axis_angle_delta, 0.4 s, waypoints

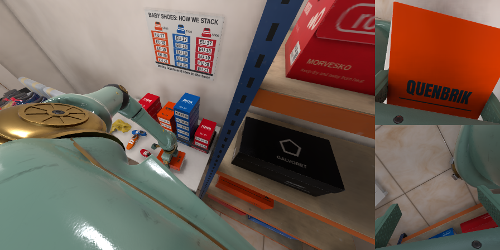R 26 -310 561, 0 0 -100, 1 100 0, 110. L 274 341 778, 0 -1 -100, 94 35 0, 98. Base. Head 41 50. Camera 86 50 1507, 48 42 -77, 65 -76 0

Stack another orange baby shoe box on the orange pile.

right position: 0.0 0.0 0.0
left position: 0.0 0.1 15.5; rotation: 0.88 0.46 -0.14 0.4; gripper: 9.4
base: 0.0 0.0 0.0
